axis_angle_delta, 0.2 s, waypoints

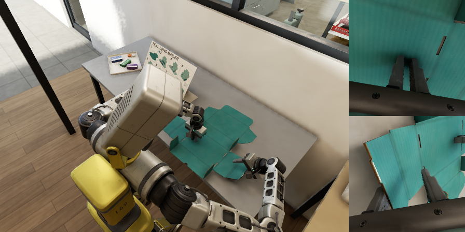R 468 -255 838, 2 63 -77, 2 77 63, 51. L 477 27 795, 0 0 -100, 3 100 0, 11. Base. Camera -140 -371 1791, 50 45 -74, 67 -74 0

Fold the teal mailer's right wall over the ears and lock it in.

right position: 0.2 0.8 1.3; rotation: 0.99 0.14 0.05 0.6; gripper: 5.0
left position: 0.0 0.0 -1.0; rotation: -0.14 0.90 0.41 0.1; gripper: 1.2
base: 0.0 0.0 0.0
